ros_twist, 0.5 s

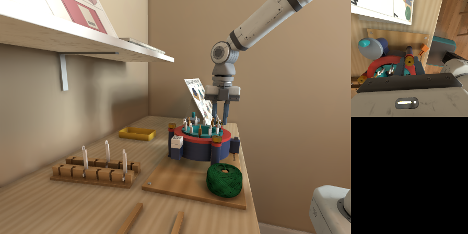R 449 -164 909, -1 0 -100, -96 -29 0, 24. Base. Camera 362 482 1060, 36 -91 -22, -93 -37 3

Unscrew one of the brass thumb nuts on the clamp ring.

twist: {linear: {x: -0.001, y: 0.000, z: 0.000}, angular: {x: 0.00, y: 0.00, z: 0.45}}
gripper: {position: 0.039}
cmd_vel: {linear: {x: 0.000, y: 0.000}, angular: {z: 0.000}}
